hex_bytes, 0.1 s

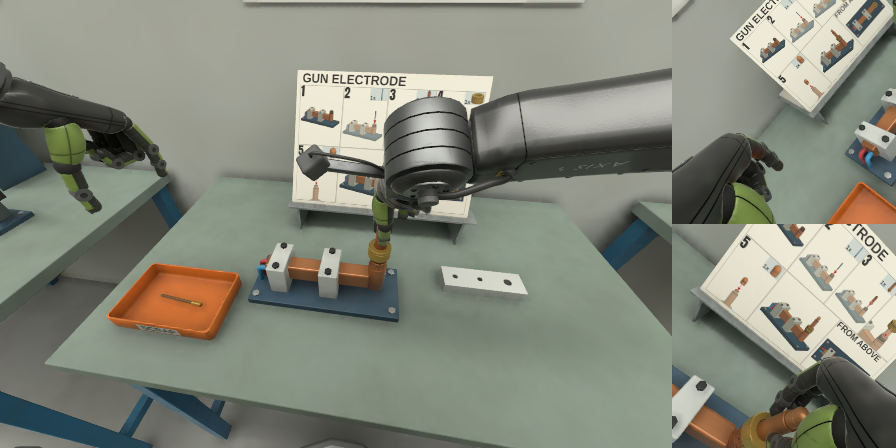R 78 285 302, 2 100 1, 14 -1 99, 12, tips 15 32 124, 24 60 125, 6 58 125, -10 43 56, -22 41 51. L -285 188 296, 0 100 0, -44 0 -90, 54, tips 15 1 124, 15 -94 126, 6 -43 74, -10 -41 66, -22 -39 59. Base. Head 9 41. Camera 1310, 0 66 75, 100 0 0

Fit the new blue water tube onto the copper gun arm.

8067FF81C800800800FFF8008008008008008008008008008008008008008008008008008008008008006FC800800800800800800800800800800800800800800800800800800800800
